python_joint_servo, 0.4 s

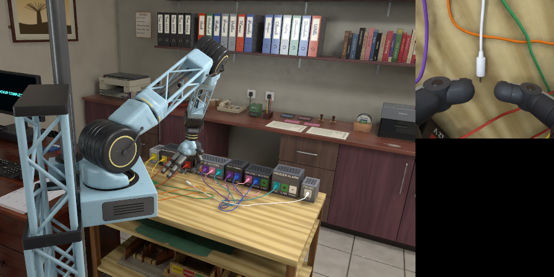R joints -27 58 35 96 -41 44 -111, 470 547 862, -8 -2 -100, -97 -23 8, 20, tips 0 -23 158, 30 124 157, 0 20 160, -30 125 157. Torso joints 585. Base. Camera -9 -986 1565, 33 89 -31, 94 -34 4
arm.servo_j([-0.479, 1.010, 0.617, 1.677, -0.712, 0.762, -1.943])
arm.gripper.move(0.020)
arm.move_thumb(0.000, -0.023, 0.158)
arm.move_index(0.030, 0.124, 0.157)
arm.move_middle(0.000, 0.020, 0.160)
arm.move_ring(-0.030, 0.125, 0.157)
torso.move(0.585)
base.move(0.000, 0.000, 0.000)

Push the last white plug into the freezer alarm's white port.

arm.servo_j([-0.471, 1.030, 0.600, 1.689, -0.735, 0.732, -1.952])
arm.gripper.move(0.016)
arm.move_thumb(0.000, -0.021, 0.158)
arm.move_index(0.030, 0.124, 0.158)
arm.move_middle(0.000, 0.017, 0.159)
arm.move_ring(-0.030, 0.124, 0.158)
